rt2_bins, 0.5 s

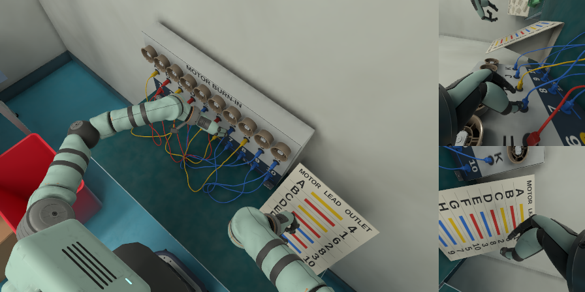R 464 -217 302, -2 -57 -82, 100 -3 0, 12, tips 13 22 104, 13 57 105, 6 36 62. L 628 158 211, 58 -24 -78, 0 96 -29, 12, tips 13 -22 104, 13 -57 105, 5 -36 62. Base. Camera 225 -137 1075, 36 27 -89, 66 -75 4

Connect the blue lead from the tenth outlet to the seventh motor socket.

0 128 128 128 128 128 128 215 128 128 128 128 128 128 128 128 128 97 137 144 141 128 193 217 128 128 128 128 128 128 128 128 128 128 128 128
